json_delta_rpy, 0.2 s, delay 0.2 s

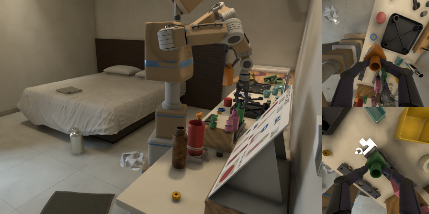R 412 -57 144, -1 1 -100, 46 -89 -1, 33, tips 0 -26 146, 0 24 146. L 344 182 333, 0 0 -100, 100 6 0, 19, tips 0 18 145, 0 -18 146. Base. Camera 236 -1322 544, -21 92 -33, 97 23 1

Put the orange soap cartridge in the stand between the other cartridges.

{"right": {"position": {"x": -0.2, "y": -0.1, "z": 12.6}, "grip": 0.30}, "left": {"position": {"x": 9.6, "y": -7.7, "z": -0.2}, "rotation": {"roll": -0.1, "pitch": 0.1, "yaw": 2.5}, "grip": 0.03}}
